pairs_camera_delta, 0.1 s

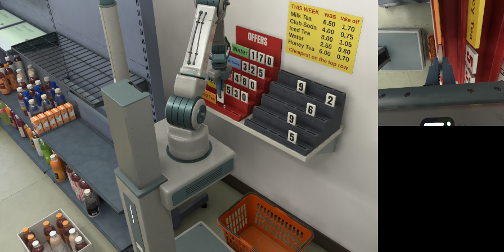R 143 -159 1757, 7 81 58, 74 -43 52, 5. Base. Camera 1016, -7 -81 -58

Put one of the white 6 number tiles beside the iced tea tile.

position x=+1 y=+3 z=+3 rotation rx=+0.2 ry=-0.1 rz=+0.0 grip=-5 | base forward=+0 left=+0 turn_left=+0.0
